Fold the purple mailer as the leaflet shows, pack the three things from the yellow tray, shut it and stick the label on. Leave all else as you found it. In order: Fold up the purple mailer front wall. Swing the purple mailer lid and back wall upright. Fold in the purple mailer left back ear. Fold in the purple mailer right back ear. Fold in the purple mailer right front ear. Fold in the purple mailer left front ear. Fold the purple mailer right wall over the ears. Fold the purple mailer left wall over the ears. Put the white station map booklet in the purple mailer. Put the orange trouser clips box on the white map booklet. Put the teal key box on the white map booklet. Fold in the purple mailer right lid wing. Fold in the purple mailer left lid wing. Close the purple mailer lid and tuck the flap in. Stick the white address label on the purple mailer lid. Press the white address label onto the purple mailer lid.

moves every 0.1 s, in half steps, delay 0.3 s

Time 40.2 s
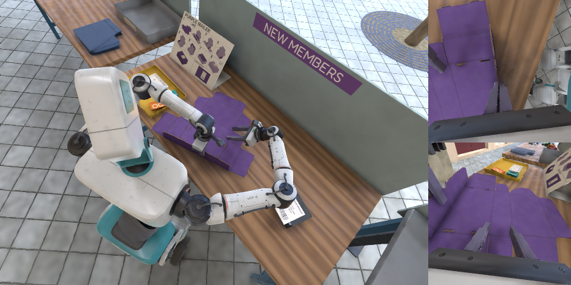C560 R547739400433563541552500585047e580683299 L506737363501600501454501411003e442662401

R510540505504502507500 L490412501498500478500
R459532522507500510500 L494446500498500486500
R421512542513502517500
R404504551514500519500e489528514
R410500547514500519500e487528520 L502508499501500502500
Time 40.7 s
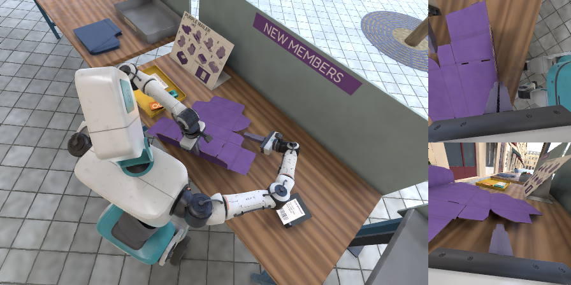C560 R565742400426541553558500581000e578695302 L501718358517598500456508411003e430652404

R446500528508500512500 L506536500498500509500
R484500509 L513570500499500517500
L513582500499500519500
L511576501501500518500
L504560501501500516500
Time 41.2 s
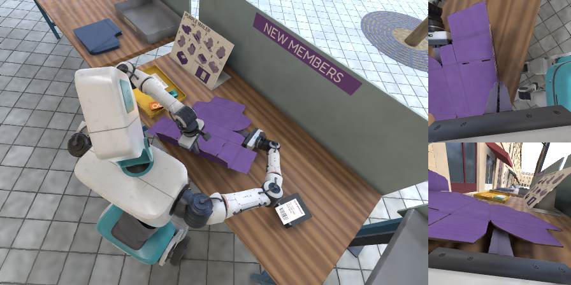C560 R544743411421523557558500581000e575702306 L501717358518598500456508411003e431653404

R500500500 L500546500501500512540
L498526499500500506540
L498508499499500502540
L498504499499502502540
L498504499499502502540
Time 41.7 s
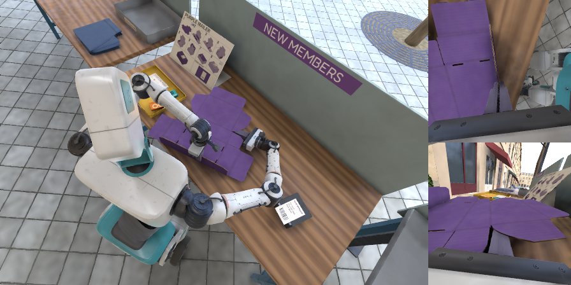C560 R544743411421523557558500581000e575703306 L504737358501600500455501411003e442661401

L500500500500500500540
L502498499500500500524
hold
hold
hold
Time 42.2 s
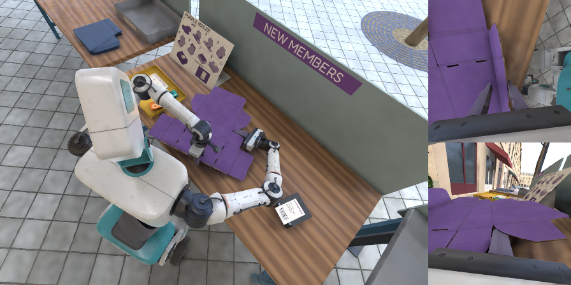C560 R544743411421523557558500581000e575703306 L503738358500600500454500411043e442662401

L496500495500500500496
L483496470
L472484446500502500500
L477450457
L487418485500502500488
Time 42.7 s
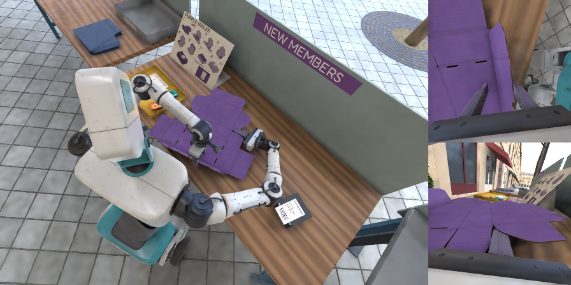C560 R544743411421523557558500581000e575703306 L503738357500600500454500411066e442662400

L490416515
L488432539497500497500
L493462569488500481500e415502552
L502490593481500462500
L504502605476500453500
